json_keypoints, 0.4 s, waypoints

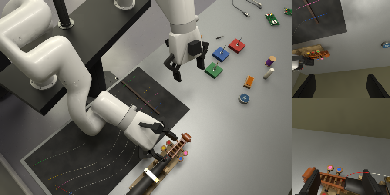R 735 -353 114, 94 8 -33, 8 -100 0, 76. L 668 -127 234, 46 -21 -87, 42 91 0, 89. Camera 768 -604 890, -22 42 -88, 83 55 5
{"right": {"points": [621.6, -361.9, 153.8, 730.6, -304.7, 114.4, 738.4, -400.6, 114.2]}, "left": {"points": [613.4, -101.8, 337.6, 691.0, -77.2, 233.8, 645.2, -176.2, 233.5]}}

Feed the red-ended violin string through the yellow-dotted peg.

{"right": {"points": [620.1, -361.1, 140.7, 728.6, -297.4, 101.6, 737.6, -405.9, 101.4]}, "left": {"points": [613.3, -102.0, 337.5, 690.9, -77.4, 233.8, 645.1, -176.4, 233.5]}}
